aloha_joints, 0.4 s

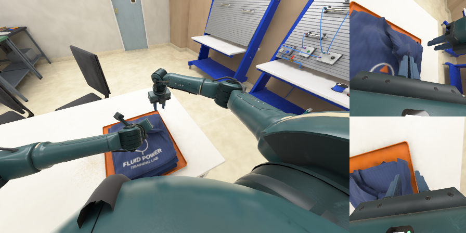R joints 72 26 -76 65 -109 79 37, 606 -172 117, 15 6 -99, 0 -100 -6, 38. L joints 73 16 -101 107 -161 73 115, 491 -45 143, 73 -23 -65, 1 -94 34, 4. Torso joints 402. Base. Camera 102 -35 580, 62 -30 -72, -43 -90 0
[1.279, 0.283, -1.762, 1.860, -2.809, 1.280, 2.015, 0.03, 1.251, 0.458, -1.333, 1.126, -1.906, 1.373, 0.648, 0.34, 0.402, 0.000, 0.000, 0.000]

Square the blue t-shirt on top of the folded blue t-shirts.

[1.278, 0.284, -1.762, 1.861, -2.809, 1.279, 2.016, 0.01, 1.251, 0.356, -1.366, 1.026, -1.933, 1.381, 0.660, 0.34, 0.402, 0.000, 0.000, 0.000]
